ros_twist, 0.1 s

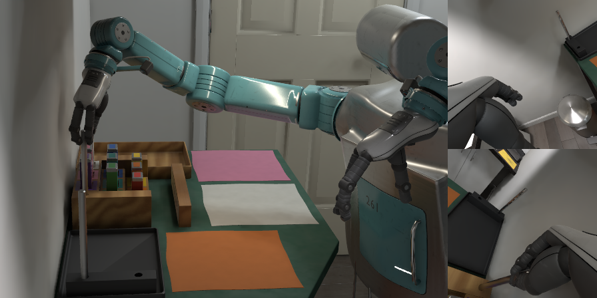R 669 -345 996, 12 -9 -99, 64 76 1, 0, tips 14 37 124, 21 46 123, 2 55 126. L 417 222 1044, 0 0 -100, -100 0 0, 96, tips 15 12 123, 21 -106 124, 4 -106 125. Base. Camera 1034 893 1416, -45 -83 -32, -88 47 4

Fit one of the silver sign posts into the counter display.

right_twist: {linear: {x: 0.000, y: 0.000, z: 0.000}, angular: {x: 0.00, y: 0.00, z: 0.00}}
right_gripper: {position: 0.000}
right_thumb: {thumb_x: 0.001, thumb_y: 0.021, thumb_z: -0.006}
right_index: {index_x: 0.001, index_y: -0.011, index_z: -0.010}
right_middle: {middle_x: -0.001, middle_y: -0.013, middle_z: 0.005}
left_twist: {linear: {x: 0.000, y: 0.000, z: 0.000}, angular: {x: 0.00, y: 0.00, z: 0.00}}
left_gripper: {position: 0.096}
left_thumb: {thumb_x: 0.000, thumb_y: 0.000, thumb_z: 0.000}
left_index: {index_x: 0.000, index_y: 0.000, index_z: 0.000}
left_middle: {middle_x: 0.000, middle_y: 0.000, middle_z: 0.000}
cmd_vel: {linear: {x: 0.000, y: 0.000}, angular: {z: 0.00}}
